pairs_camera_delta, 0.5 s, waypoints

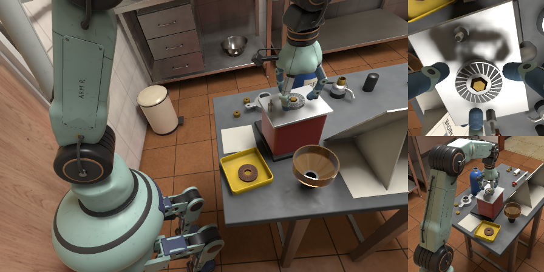R 230 -103 565, 18 65 74, 59 -67 45, 65, tips 0 -41 147, 35 20 146, -35 20 146. Base. Camera 583, -20 -65 -73

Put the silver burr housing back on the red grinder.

position x=-18 y=-62 z=+5 rotation rx=+0.2 ry=+0.2 rz=+0.4 grip=+1 thumb thumb_x=+0 thumb_y=-1 thumb_z=+0 index index_x=+1 index_y=+1 index_z=+0 middle middle_x=+0 middle_y=+0 middle_z=+0 | base forward=+0 left=+0 turn_left=+0.0
